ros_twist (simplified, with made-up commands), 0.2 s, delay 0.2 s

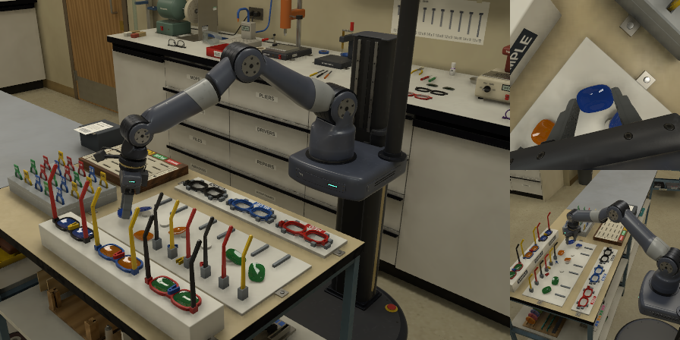R 702 -223 33, 18 -12 -98, -55 -83 0, 51. Base. Camera 1452 892 730, -69 -60 -41, -66 75 1

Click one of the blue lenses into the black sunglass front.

twist: {linear: {x: -0.264, y: 0.003, z: 0.037}, angular: {x: 0.01, y: 0.01, z: 0.60}}
gripper: {position: 0.045}
cmd_vel: {linear: {x: 0.000, y: 0.000}, angular: {z: 0.00}}
